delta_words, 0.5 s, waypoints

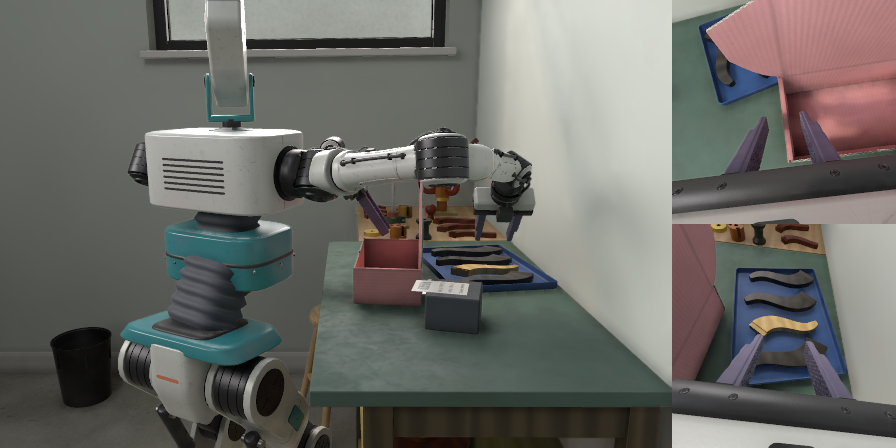R 383 340 1383, 7 71 70, 100 0 -10, 64. L 129 363 1561, 54 84 -6, -12 0 -99, 50. Base. Camera 1270, 0 22 98, 100 1 0

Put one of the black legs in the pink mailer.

R right 0 L right 33 down 51 near 4 tipaway 0 close 14 B500500500
